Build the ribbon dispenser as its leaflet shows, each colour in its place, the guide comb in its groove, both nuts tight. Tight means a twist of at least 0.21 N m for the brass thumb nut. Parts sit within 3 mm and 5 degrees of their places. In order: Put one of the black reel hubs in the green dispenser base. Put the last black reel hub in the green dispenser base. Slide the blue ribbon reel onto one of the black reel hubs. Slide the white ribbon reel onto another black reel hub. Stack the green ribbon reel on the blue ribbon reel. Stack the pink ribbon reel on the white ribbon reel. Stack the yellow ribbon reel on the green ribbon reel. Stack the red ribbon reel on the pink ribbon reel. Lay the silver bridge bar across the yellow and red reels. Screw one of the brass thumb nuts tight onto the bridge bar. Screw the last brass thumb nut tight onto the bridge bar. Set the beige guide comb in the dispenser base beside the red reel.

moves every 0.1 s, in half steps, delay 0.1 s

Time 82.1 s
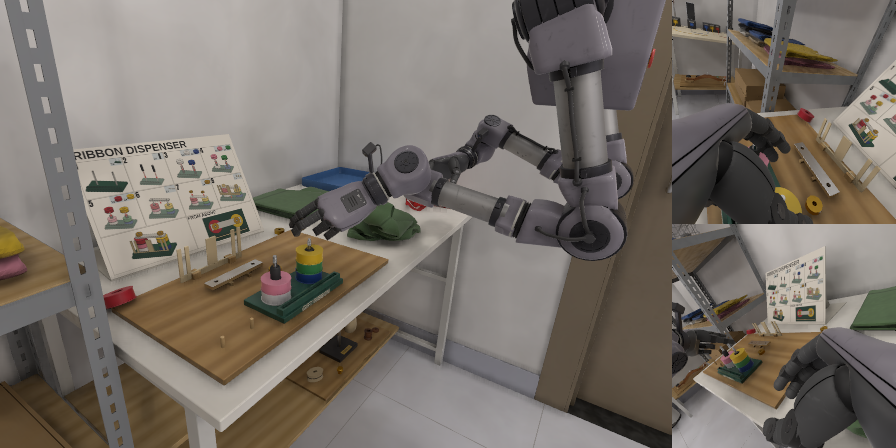C521 R572567496478550416403500526029t515525625i522569626m505569625r487570622l467570609e667555477 L492573437447568550569500572067t515494624i524413626m505412626r489460566l473463559e608556399

B511532500
L492496495 B515544500
B516547499
B515542499
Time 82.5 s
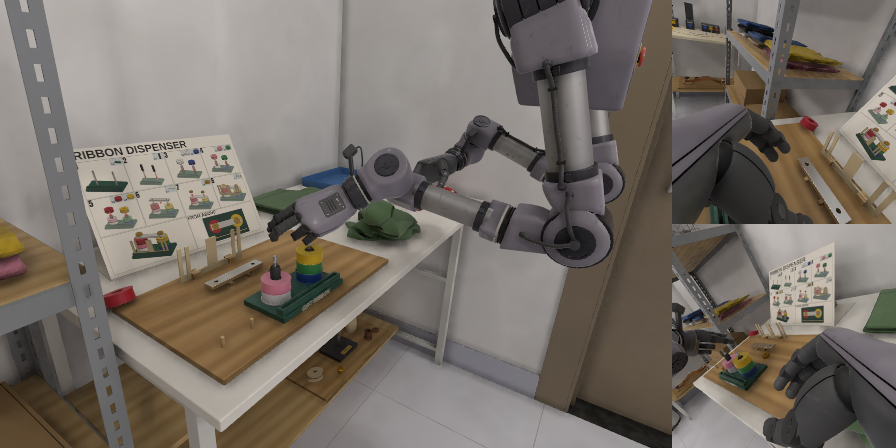C521 R556567484477550416403500526029t515525625i522569626m505569625r487570622l467570609e653555467 L475572425447568550569501572067t515494624i524413626m505412626r489460566l473463559e594556389

B510528500
B504512500
hold
hold
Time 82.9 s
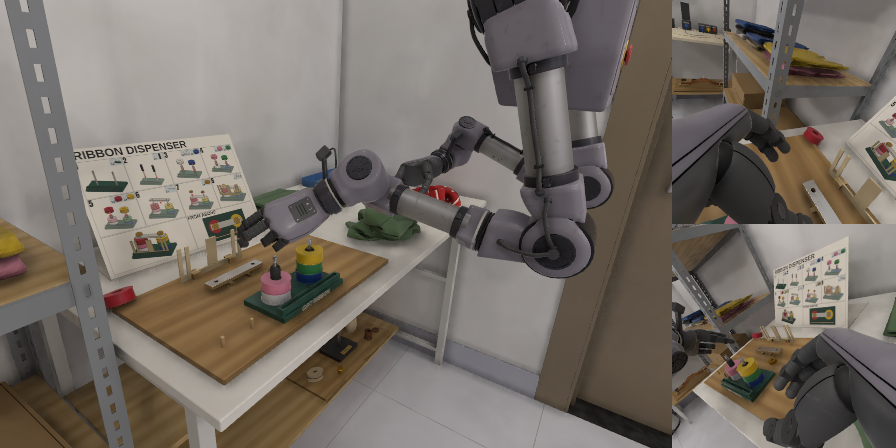C521 R552567481477550416403500526029t515525625i522569626m505569625r487570622l467570609e646555462 L471572422447568550569500572067t515494624i524413626m505412626r489460566l473463559e587556384

hold
hold
hold
hold
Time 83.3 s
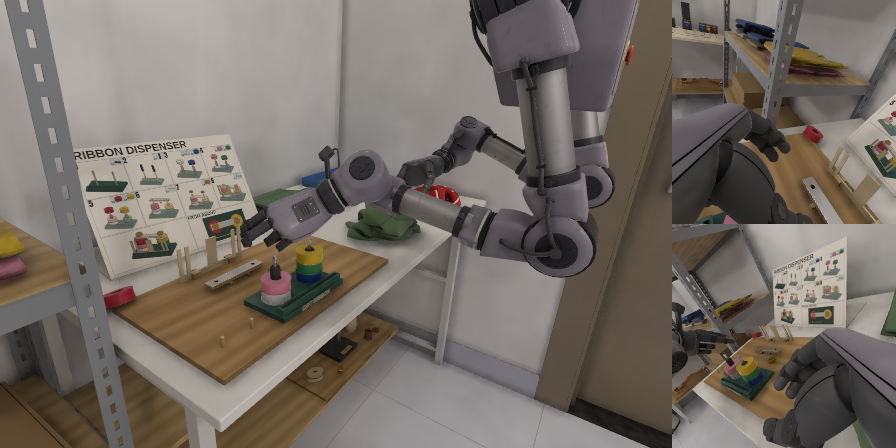C521 R552567482477550416403500526029t515525625i522569626m505569625r487570622l467570609e647555462 L472572422447568550569500572067t515494624i524413626m505412626r489460566l473463559e588556384

L480506497497498499500t500502500i500498500m500498500
L454512492496496495500t500503500i500496500m500496500
L425516488493492492500t500503500
L409520486492490490500
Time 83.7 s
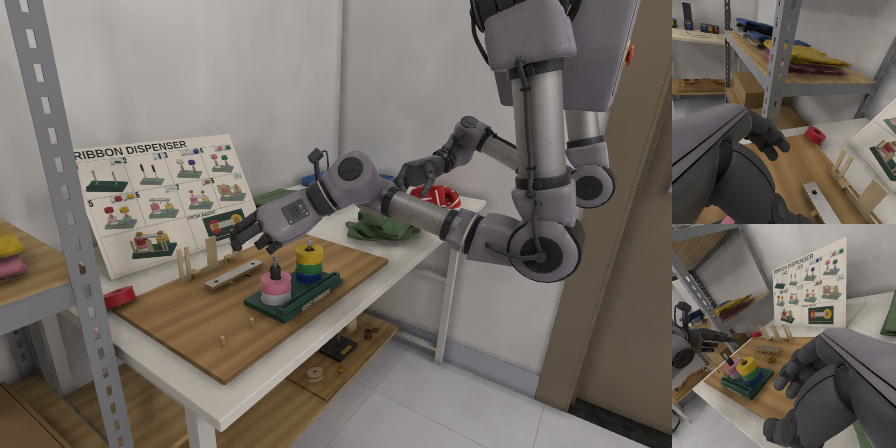C521 R552567482477550416403500526029t515525625i522569626m505569625r487570622l467570609e647555462 L463575421448571547567500574072t515497624i524409626m505409626r489460566l473463559e576559381

L402524484489488489500
L399524483489488487500
L397524484489488487500
L399524483489488489500
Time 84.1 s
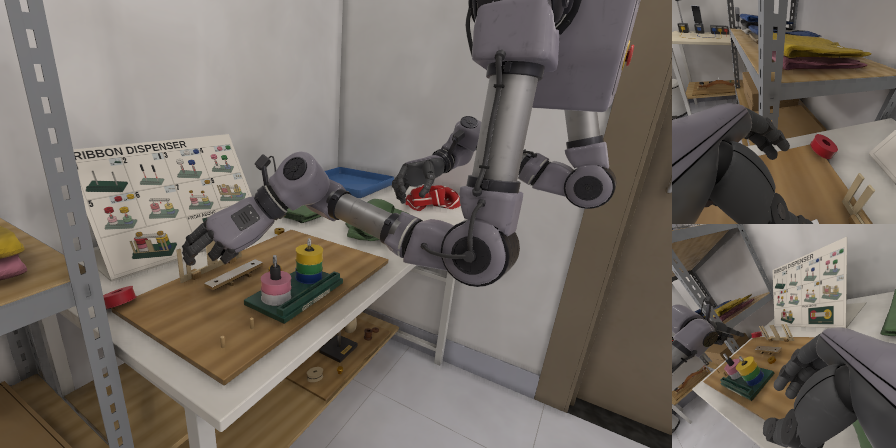C521 R552567482477550416403500526029t515525625i522569626m505569625r487570622l467570609e647555462 L439581416451579536560500580074t515497624i525409626m505408626r489460566l473463559e552560381

L399526483489488489500
L402524484489490489500
L402524484489490489500
L409522486489490489500
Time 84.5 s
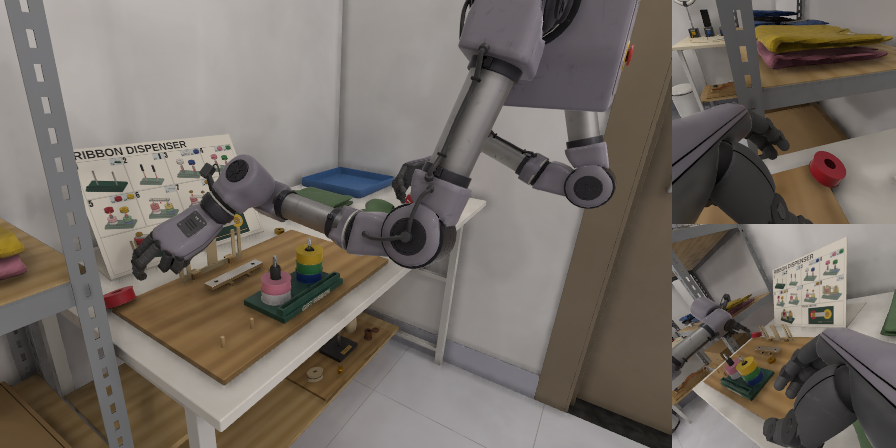C521 R552567482477550416403500526029t515525625i522569626m505569625r487570622l467570609e647555462 L420586413455585528555502584074t515497624i525409626m505408626r489460566l473463559e530555388

L428518491491492493500
L451514495494494496500
L478510498
L493504498
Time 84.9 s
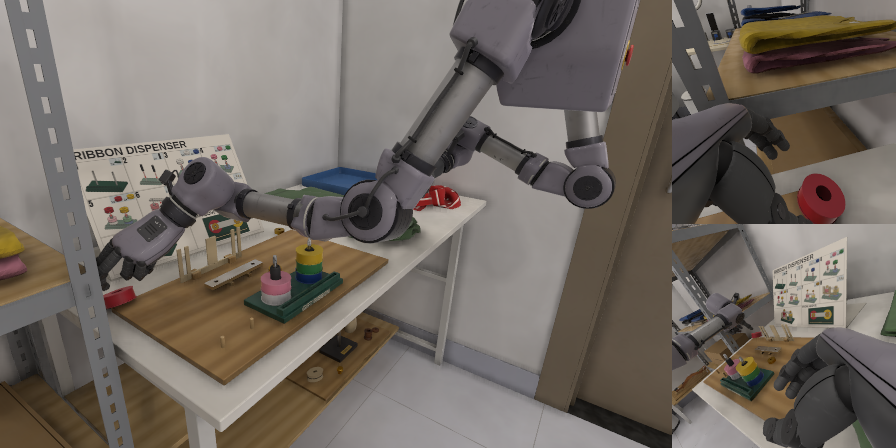C521 R552567482477550416403500526029t515525625i522569626m505569625r487570622l467570609e647555462 L408589411458588522551503586074t515497624i525409626m505408626r489460566l473463559e519551394

hold
hold
hold
L501500502
L503500503
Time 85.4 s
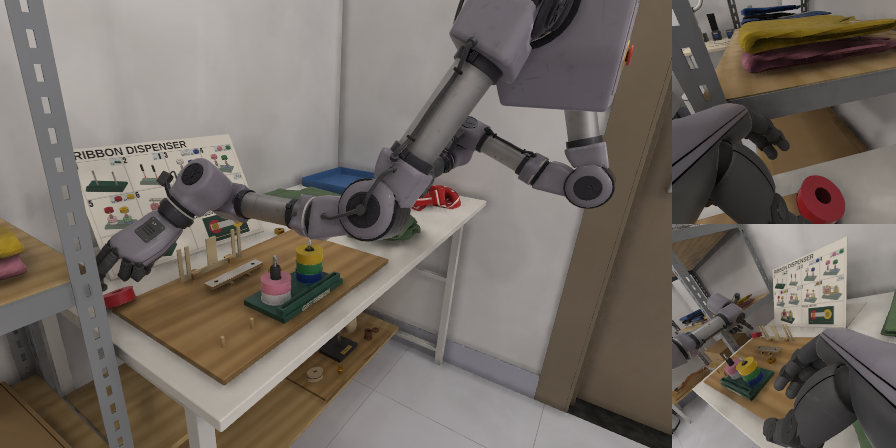C521 R552567482477550416403500526029t515525625i522569626m505569625r487570622l467570609e647555462 L408589411457588522551503586074t515497624i525409626m505408626r489460566l473463559e519551395

hold
hold
hold
L491514505499500498500
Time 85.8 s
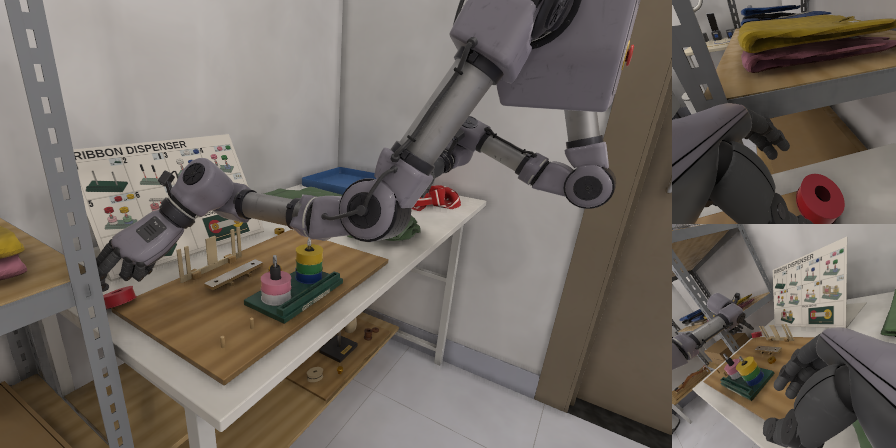C521 R552567482477550416403500526029t515525625i522569626m505569625r487570622l467570609e647555462 L409589411457588522551503586074t515497624i525409626m505408626r489460566l473463559e520551395

L483530511
L476538516499500498500
L475542514
L479538512
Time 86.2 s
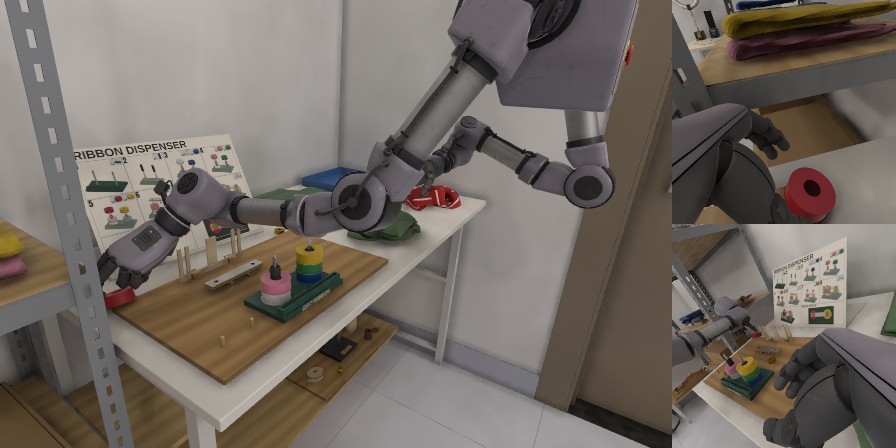C521 R552567482477550416403500526029t515525625i522569626m505569625r487570622l467570609e647555462 L404597414459588521551503586074t515497624i525409626m505408626r489460566l473463559e515548401

L483530511t500498500i500501500m500501500
L487524510t500495500i500504500m500505500
L486520508
L493514505t500495500i500504500m500505500
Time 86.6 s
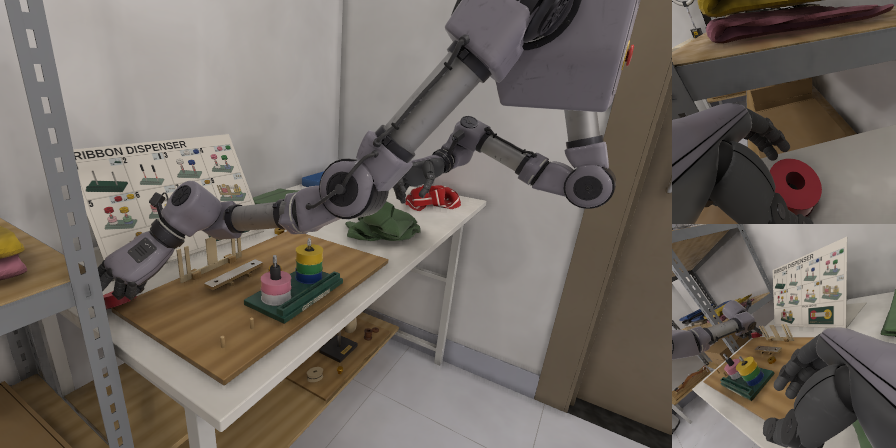C521 R552567482477550416403500526029t515525625i522569626m505569625r487570622l467570609e647555462 L401603416459588522551503586066t515494624i524412626m505412626r489460566l473463559e510544405

L498504501t500496500i500504500m500505500
Lt500496500i500505500m500505500
Lt500496500i500504500m500505500
Lt500496500i500505500m500505500
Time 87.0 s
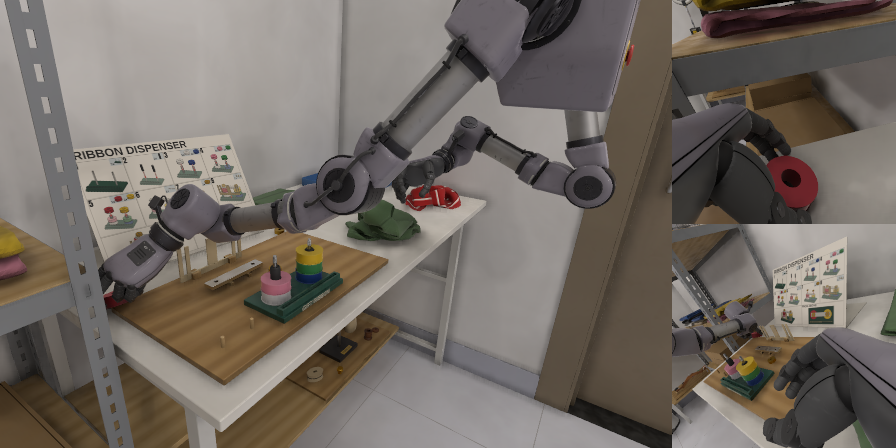C521 R552567482477550416403500526029t515525625i522569626m505569625r487570622l467570609e647555462 L401603416459588522551503586057t515489624i524417626m505418626r489460566l473463559e510544406

Lt500496500i500505500m500506500
L499500498t500501500i500505500m500501500
Lt500496500i500501500m500502499
Lt501490499i500502499m500503498r500500498l500500498
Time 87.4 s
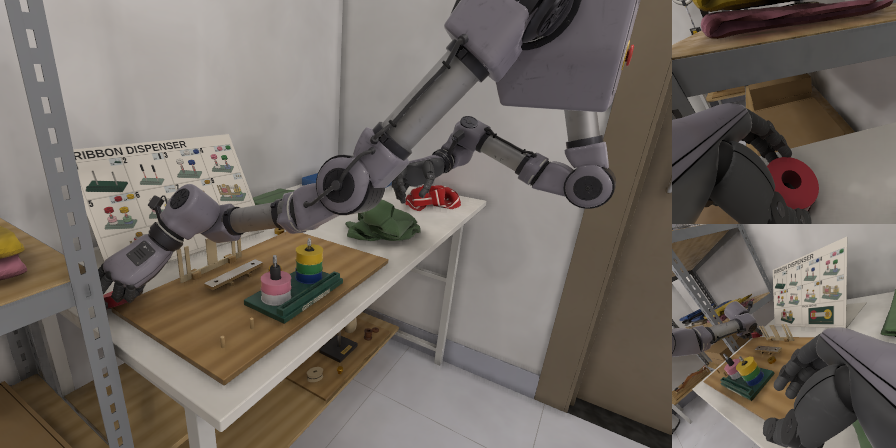C521 R552567482477550416403500526029t515525625i522569626m505569625r487570622l467570609e647555462 L401603416458588522551503586054t515489625i523420626m505420625r489460566l473463559e510544406

Lt501484498i500504499m500506498r500500497
Lt501486499l500500497
Lt500487499i499507500m500508499r500500497
Lr500500497l500500498
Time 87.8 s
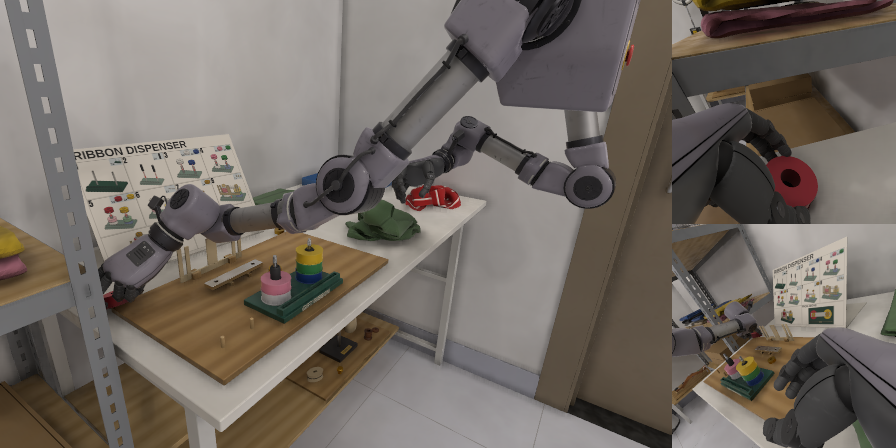C521 R552567482477550416403500526029t515525625i522569626m505569625r487570622l467570609e647555462 L401603416459588522551503586052t515487624i524419625m505420625r489460563l473463556e510544406

Ll500500498
Lr500500497l500500498
L500498500
Lt501486498r500499497l500499498
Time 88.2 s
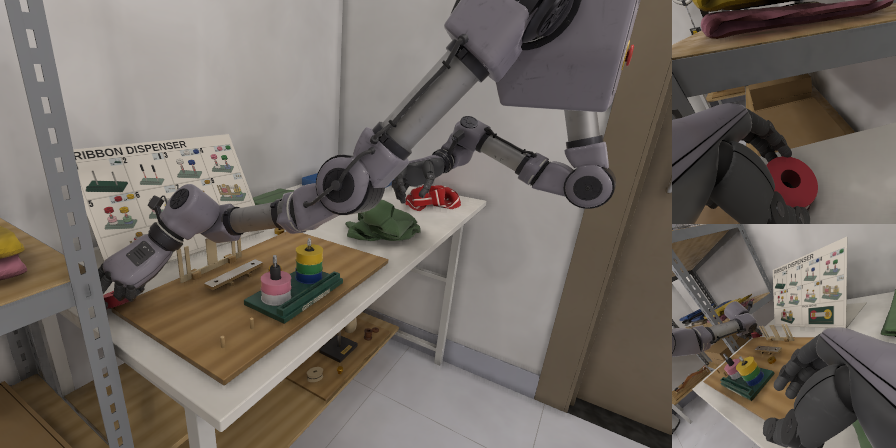C521 R552567482477550416403500526029t515525625i522569626m505569625r487570622l467570609e647555462 L401603416459588522551503586052t515487624i523420625m505421625r489460559l473463554e510544406

hold
L500488500
L502466499r500499498l500499498
L525452499503502501500
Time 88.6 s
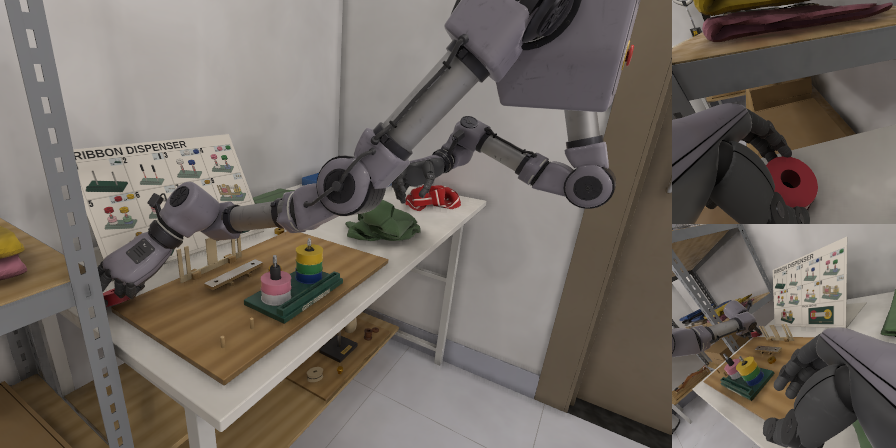C521 R552567482477550416403500526029t515525625i522569626m505569625r487570622l467570609e647555462 L401600416458588522551503586052t515487624i523420625m505420625r488458557l473461552e511545405

L563454497507506506500
L593462496507508508500
L606464497508510510500
L605462500511510511500
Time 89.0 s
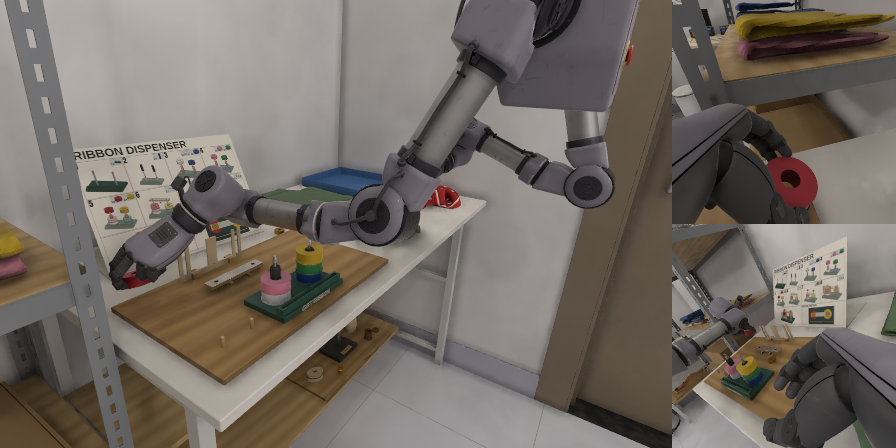C521 R552567482477550416403500526029t515525625i522569626m505569625r487570622l467570609e647555463 L418590415455585528555502583052t515487624i523420626m505420625r488458556l472461551e529555392

L603462499511510511500
L604462496511512511500
L604462496511512511500
L604464498511510511500
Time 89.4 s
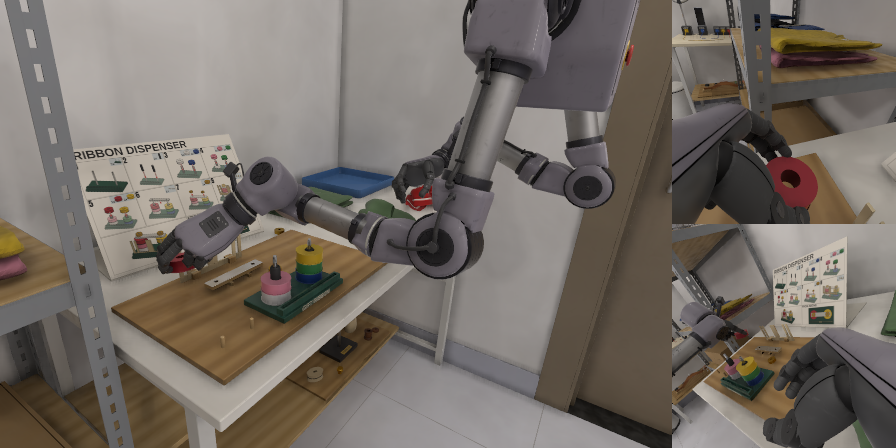C521 R552567482477550416403500526029t515525625i522569626m505569625r487570622l467570609e647555463 L439581415451578538561501579052t515487624i523420626m505420625r488458556l472461551e550559379

L604464498511510511500
L603464499510510509500
L603462499511512511500
L601468500511512511500
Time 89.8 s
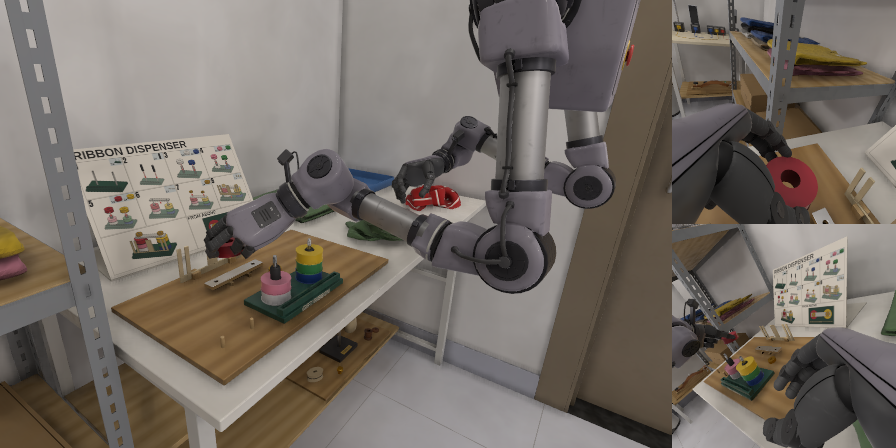C521 R552567482477550416403500526029t515525625i522569626m505569625r487570622l467570609e647555462 L461573415448572546567500575052t515487624i523420626m505420625r488458556l472461551e573558373

L600476498511510511500
L578498497507508508500
L542524499
L511532500503502501500
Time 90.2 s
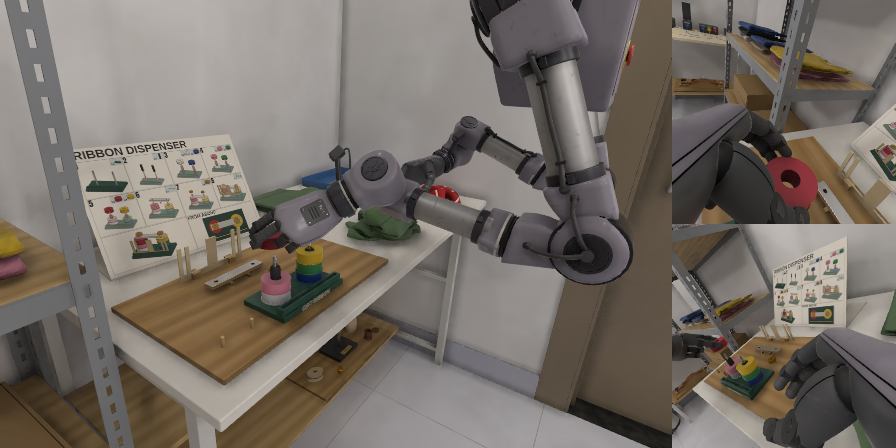C521 R552567482477550416403500526029t515525625i522569626m505569625r487570622l467570609e647555462 L477572415447566552570501571052t515487624i523420626m505420625r488458556l472461551e592552372

hold
L502506499
hold
Lt502486499r500499500l500499500
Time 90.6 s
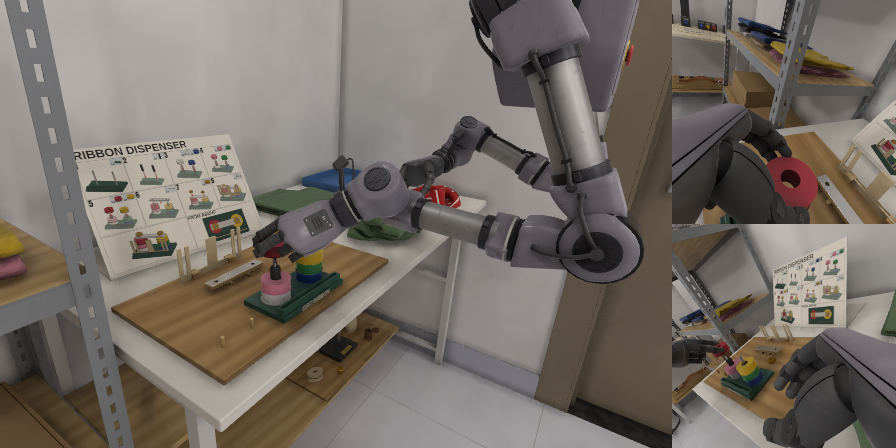C521 R552567482477550416403500526029t515525625i522569626m505569625r487570622l467570609e647555462 L477574415447566553571500571052t515487624i523420626m505420625r488458556l472461551e593552371

L499508503
L499526503
L501538502498500501500
L502536499
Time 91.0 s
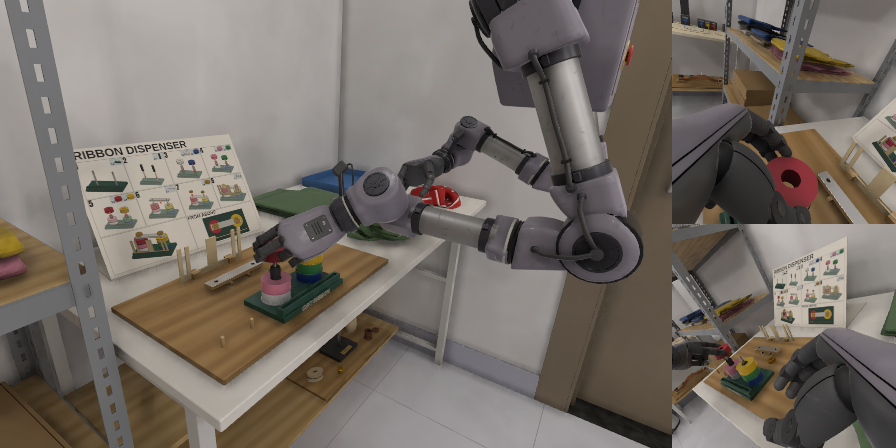C521 R552567482477550416403500526029t515525625i522569626m505569625r487570622l467570609e647555462 L477579415447566553571501571052t515487624i523420626m505421625r488457556l472460551e593552371

L502532499
L500532500
L500530500
L500524500
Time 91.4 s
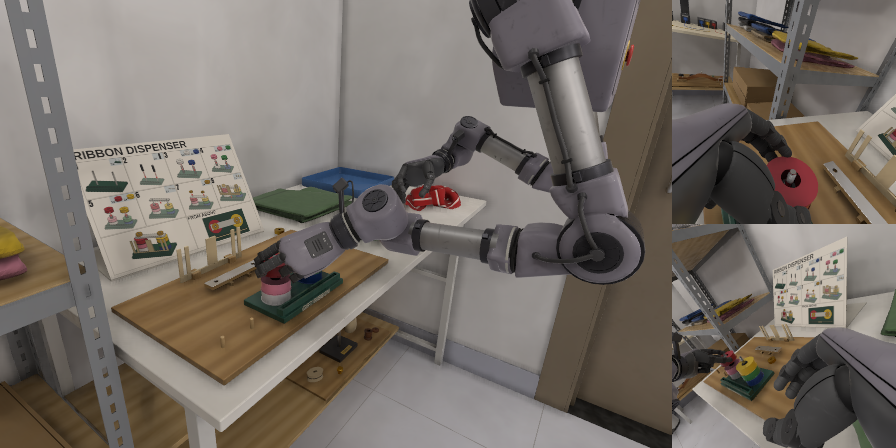C521 R552567482477550416403500526029t515525625i522569626m505569625r487570622l467570609e647555462 L477586415446566553571501571052t515487624i523420626m505421625r488457556l472460551e592552370

L500518500t500493500i500503500m500504500
L501510502500496500500t499500500i500501500m500501500
Lt500501500i500499500m500499500
hold
